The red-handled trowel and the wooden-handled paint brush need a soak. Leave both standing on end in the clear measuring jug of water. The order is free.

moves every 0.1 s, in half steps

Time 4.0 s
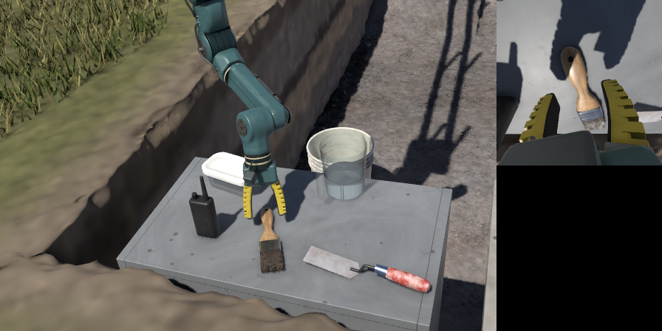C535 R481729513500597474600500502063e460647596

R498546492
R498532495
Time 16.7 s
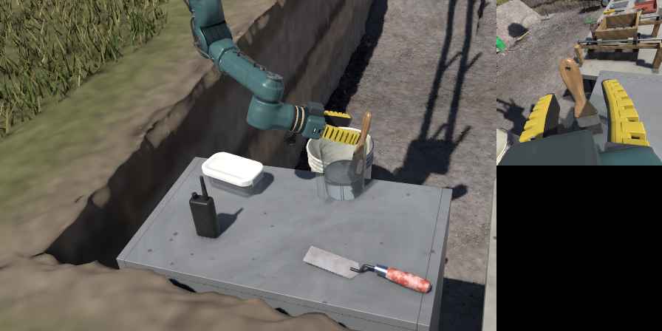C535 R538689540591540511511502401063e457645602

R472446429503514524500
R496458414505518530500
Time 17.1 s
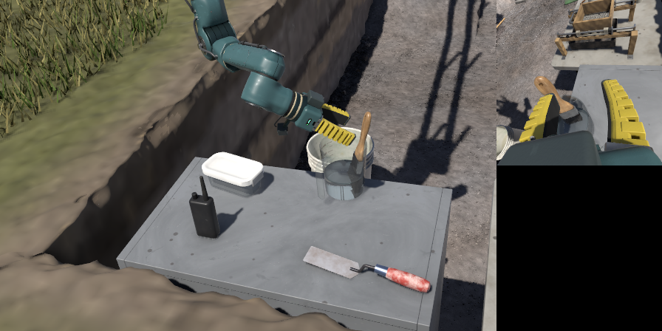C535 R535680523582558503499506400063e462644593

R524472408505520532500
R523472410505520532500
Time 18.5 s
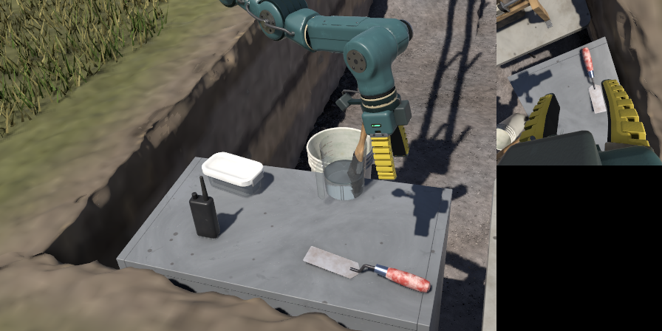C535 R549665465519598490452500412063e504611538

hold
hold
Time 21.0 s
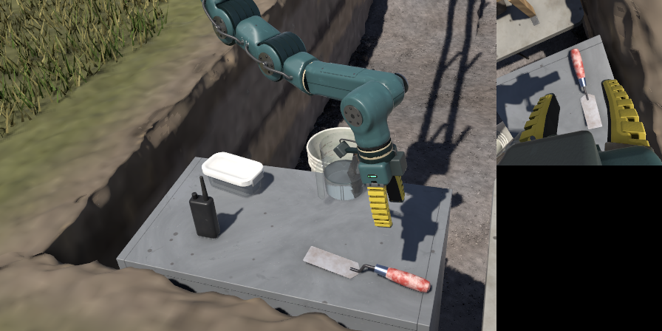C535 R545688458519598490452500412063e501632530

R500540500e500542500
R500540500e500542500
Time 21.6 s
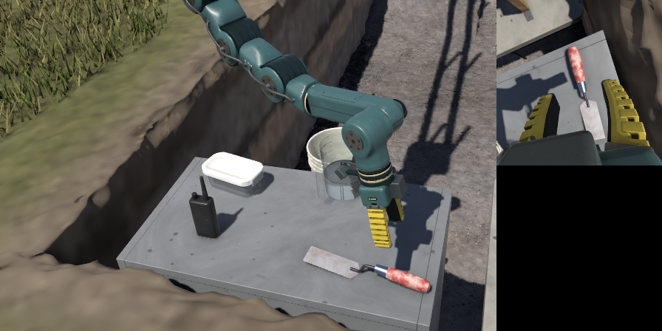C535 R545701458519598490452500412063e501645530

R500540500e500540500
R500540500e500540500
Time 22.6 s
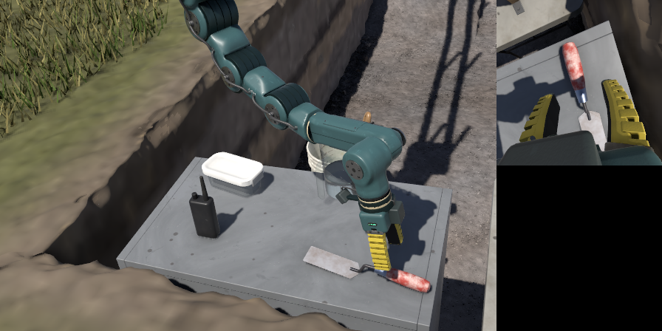C535 R545716458519598490452500412063e501663530

hold
hold
hold
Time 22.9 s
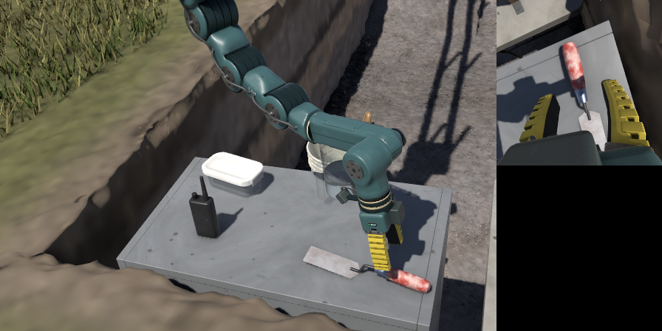C535 R545716458519598490452500412063e501663530

R503530499
R506556497
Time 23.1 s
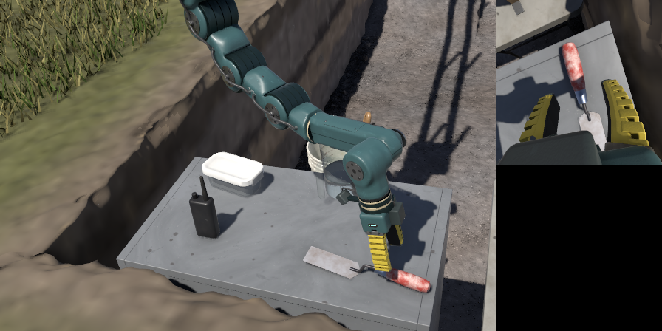C535 R546719457519598490452500412063e501663530

R505566498
R506556497
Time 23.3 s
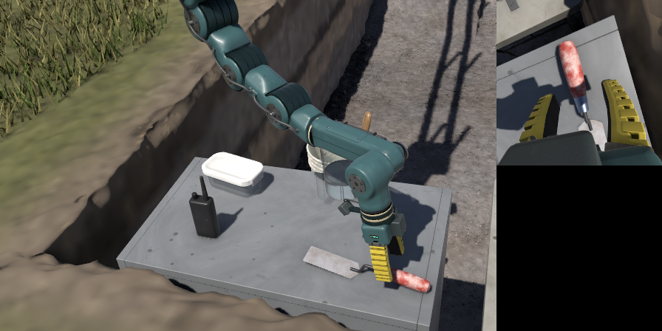C535 R546724457518598490452500412063e502663529

R505548498
R505534498500500500500
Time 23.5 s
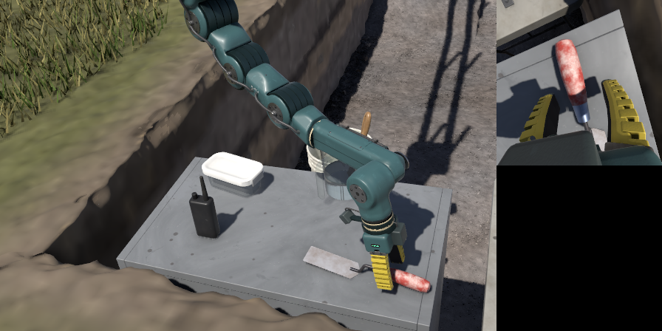C535 R547731457518598490452500412063e503662528

R503522499
R501514498
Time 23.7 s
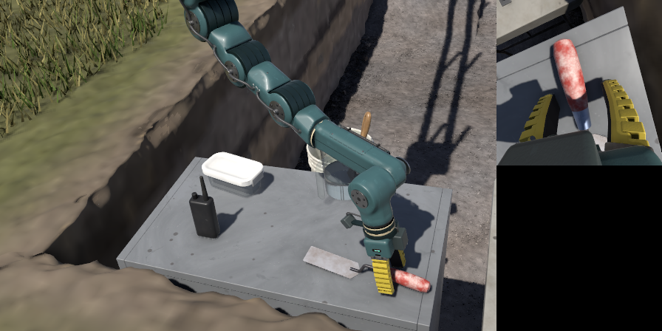C535 R547733457518598490452500412063e504660528

hold
hold
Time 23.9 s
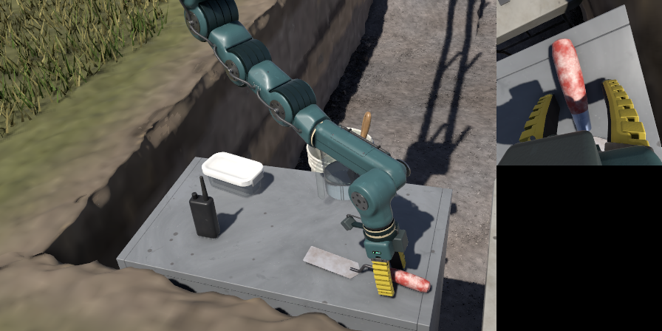C535 R547735457518598490452500412063e504659527

hold
hold
R500500500500500500460
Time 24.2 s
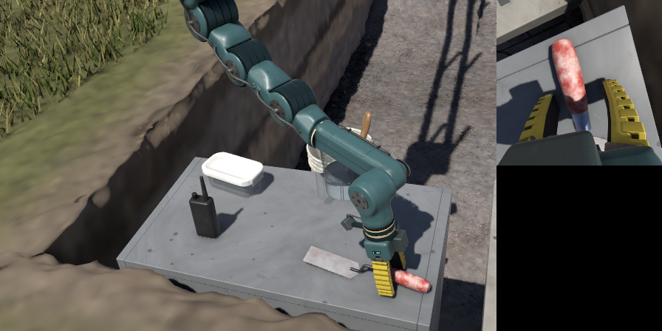C535 R547734457518598490452500412063e504660527

R500500500500500500460
R500500500500500500460
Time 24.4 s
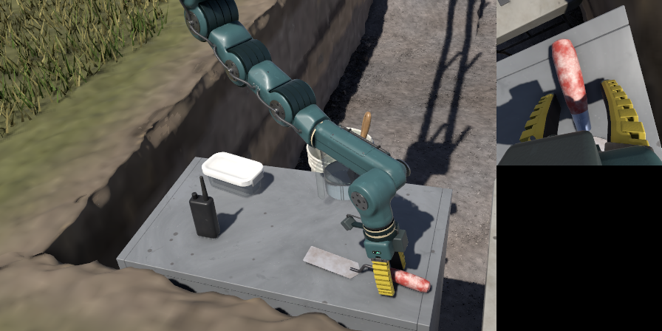C535 R547734457518598490452500412060e504660527

R502500501500500500460
R502500501500500500471
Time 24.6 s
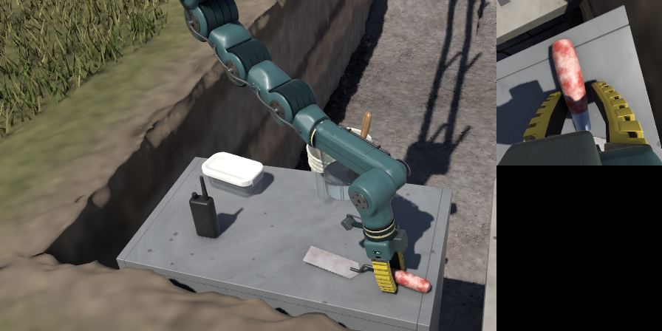C535 R547734457518598490452500412030e504660527

R500500500
hold
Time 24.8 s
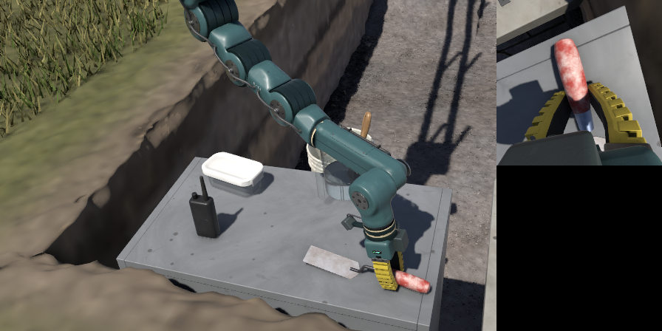C535 R547734457518598490452500412023e504659527

hold
hold
hold
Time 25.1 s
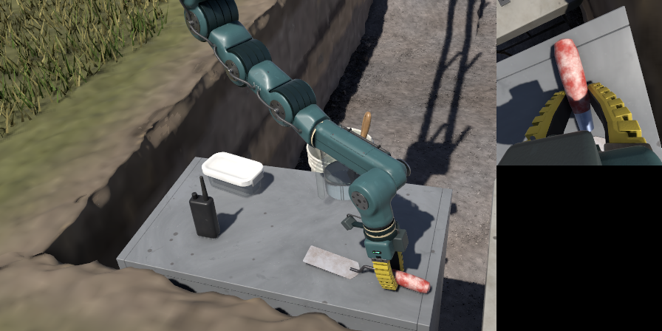C535 R547734457518598490452500412023e504660527

R500478504495502497490
R499452511489504492500
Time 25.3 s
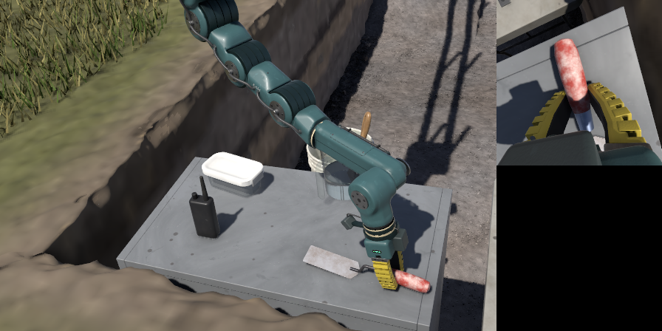C535 R547733457519598489451499413023e503662529

R497436523481504485500
R496428532474506481500
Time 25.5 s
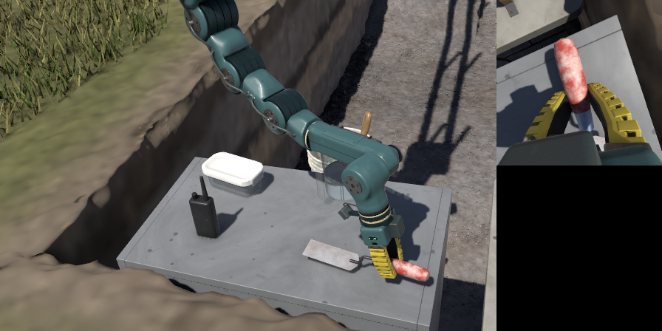C535 R547726459524595482450496414023e498671536

R496430541470506480500
R497434544471506478500
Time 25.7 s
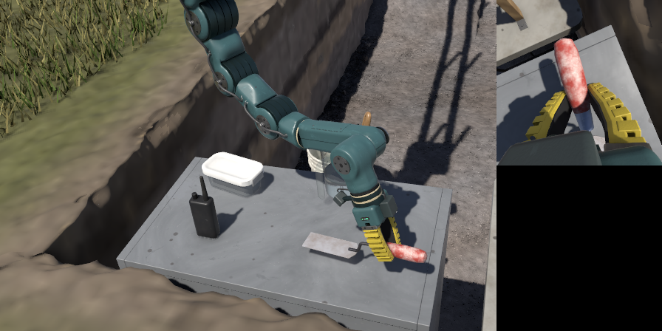C535 R547720462528592473448491415022e493678545

R496438546471508478500
R496438546469508477500
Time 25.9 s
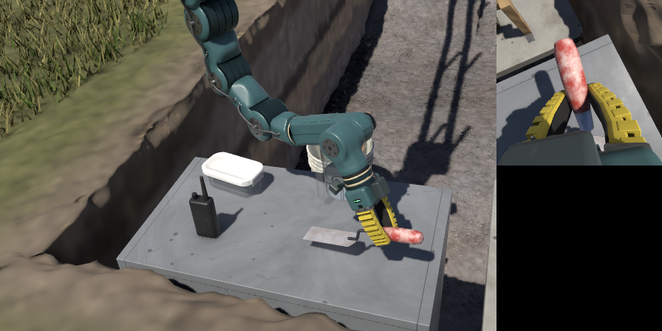C535 R546713467535586463445487418023e488684553

R499440549469508477500
R499438552469508477500
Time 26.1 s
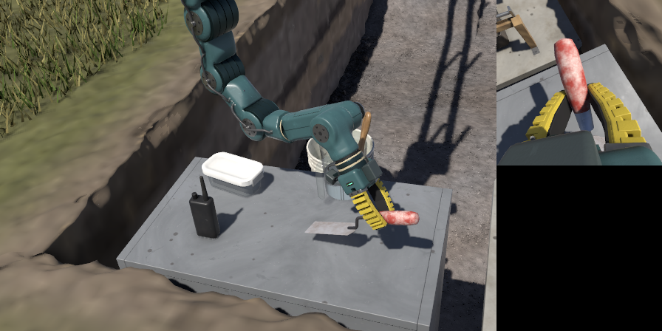C535 R546705474542576450440481422023e482688561

R499434556469506477500
R497432560469506477500
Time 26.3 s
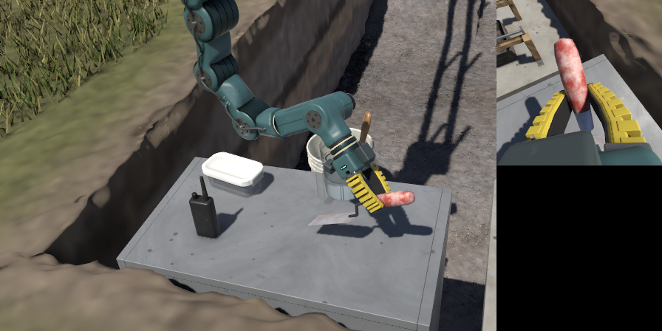C535 R546700478545568442437478425023e477691568

R498428563469508477500
R499424565471508478500
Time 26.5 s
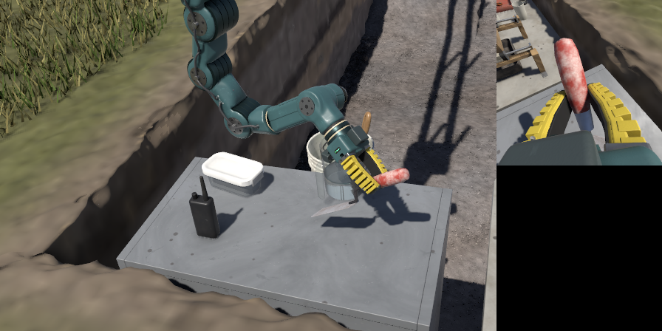C535 R545693485549557434433476430023e471693574

R498422567471508478500
R496424566469508477500
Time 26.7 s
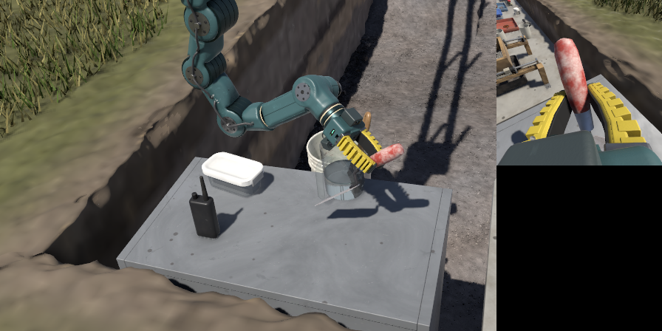C535 R545682494551543425428474436023e465694578

R492430562468510479500
R490434556468510479500
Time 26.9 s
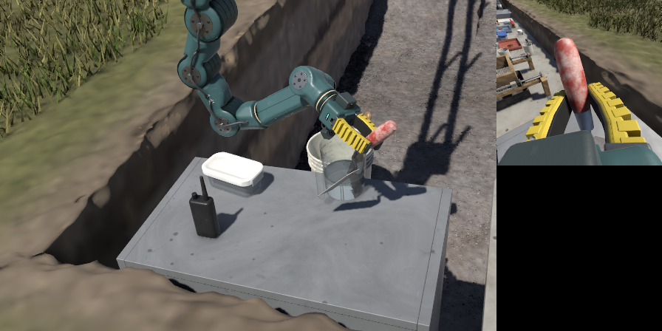C535 R544676500551533421425473440023e460694581

R487438550467510480500
R484440546467510480500
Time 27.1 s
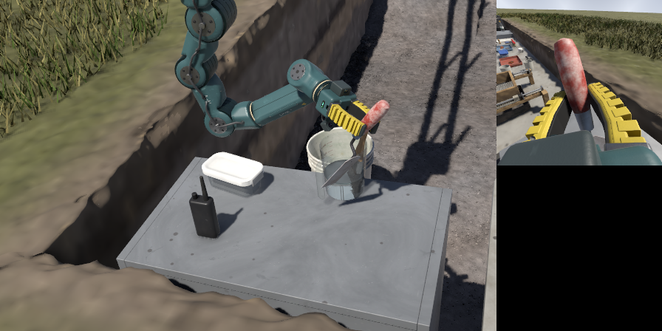C535 R542667507549516415419472448023e456695582

R484446543469512481500
R482450542469512481500
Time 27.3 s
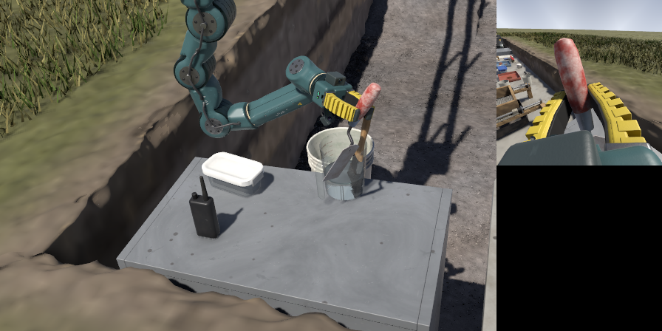C535 R541662511548505412416472453023e453696583

R479454543467512480500
R478458545467512480500
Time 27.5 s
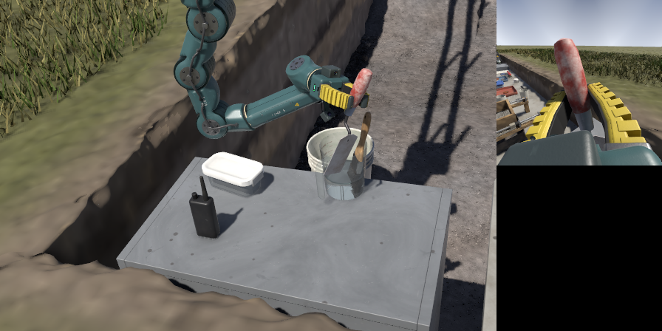C535 R538656517542489410412474462023e450696583

R480462546468512479500
R480466550471514478500
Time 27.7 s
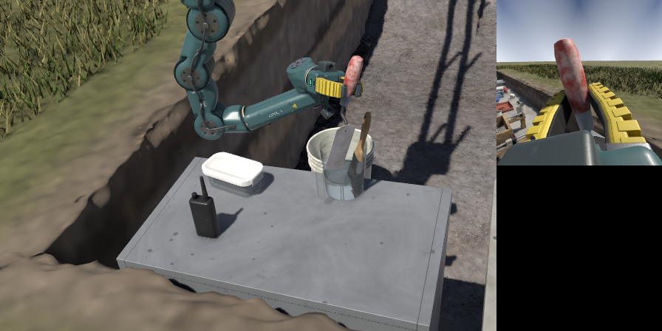C535 R536652521539478410409475467023e448697583

R478474554471514478500
R477480560472512476500
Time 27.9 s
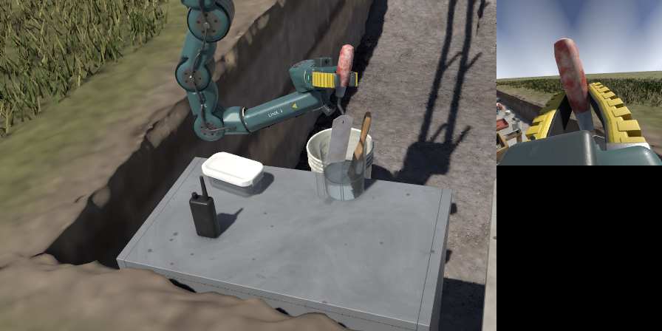C535 R533648528530463412405481475023e448697582

R477490569473512474500
R480498576476512473500
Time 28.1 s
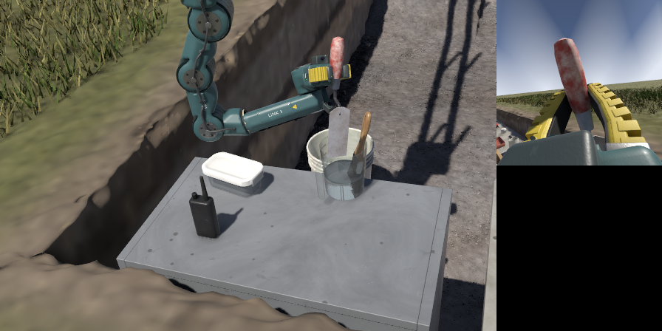C535 R531647534525455415403486479023e448697581

R485506571481510476500
R489512555487508482500
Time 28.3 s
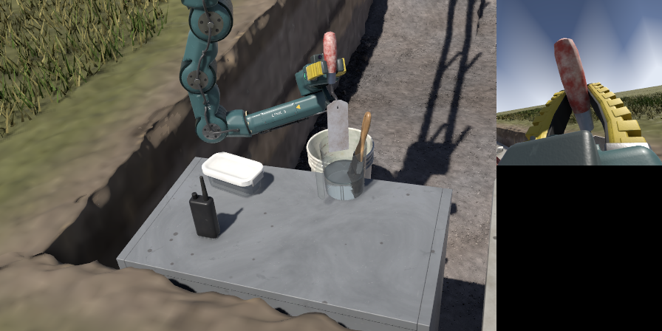C535 R529647544516444419401496484023e449698580

R495510531492506489500
hold
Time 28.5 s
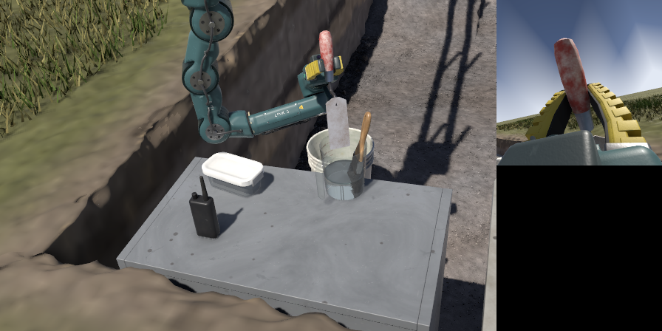C535 R528648548512441420401500486023e451698580

hold
R501502498
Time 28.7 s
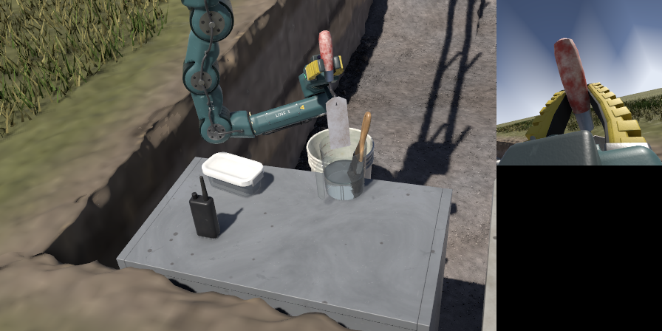C535 R528648548511441420401500486023e451698580

hold
B500507500
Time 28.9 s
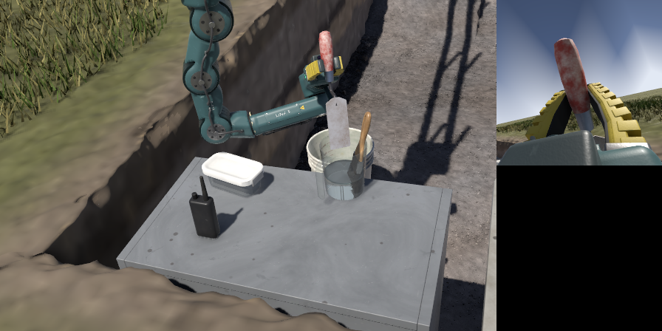C535 R528649548511441420401500486023e451698580

B500518500
B500525500
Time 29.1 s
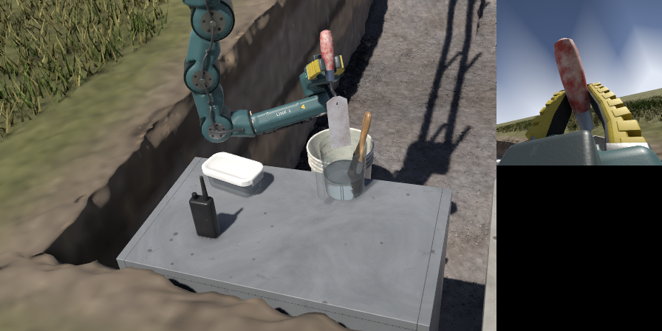C535 R529649551511440420401500486023e452698583

B500520500
hold
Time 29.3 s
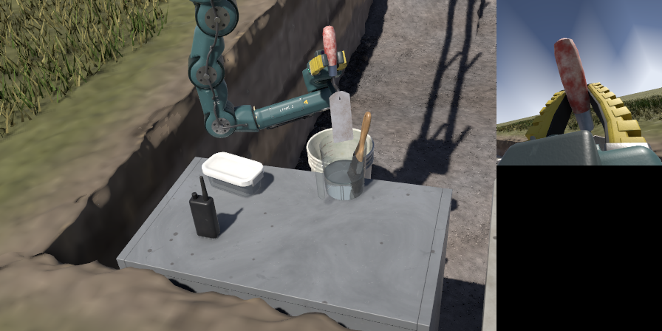C535 R531649556511441420401500486023e454698587

hold
hold
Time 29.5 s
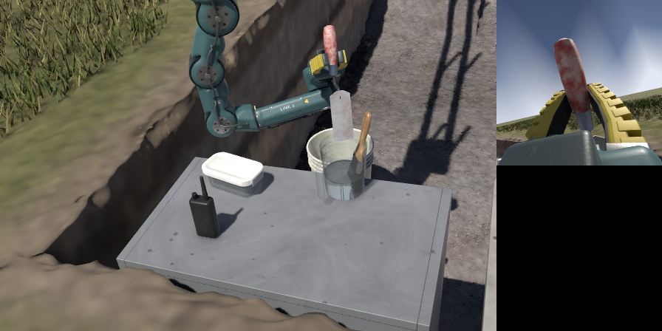C535 R531649556511441420401500486023e455698588

hold
hold
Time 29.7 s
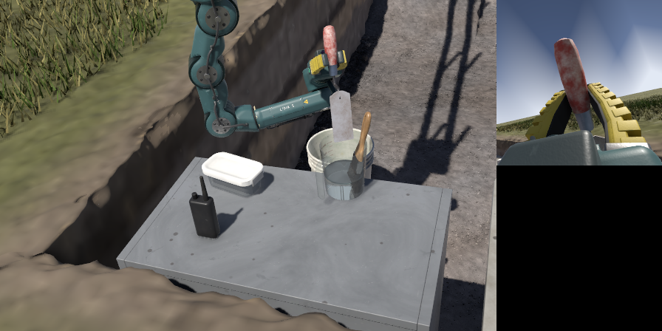C535 R531649556511441420401500486023e454698588

hold
R501528498
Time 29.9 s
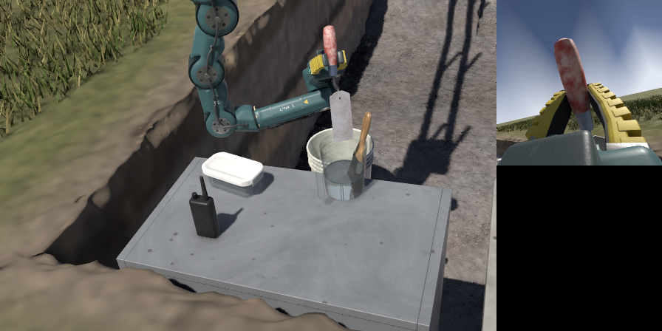C535 R531649556511441420401500486023e454698588

R500558496
R499586493
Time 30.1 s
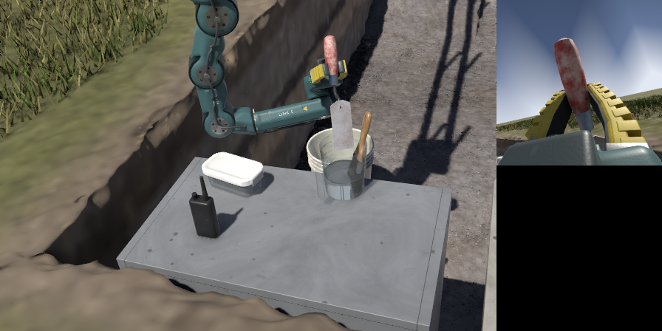C535 R531655555511441420401500486023e453698588

R500600491
R501606489
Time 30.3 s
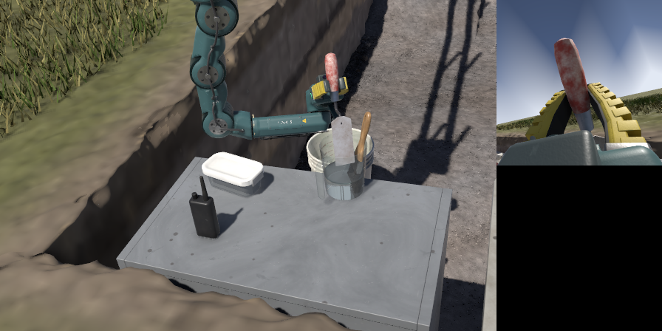C535 R531669554511440421401500486023e452699588

R500602491
R502586492
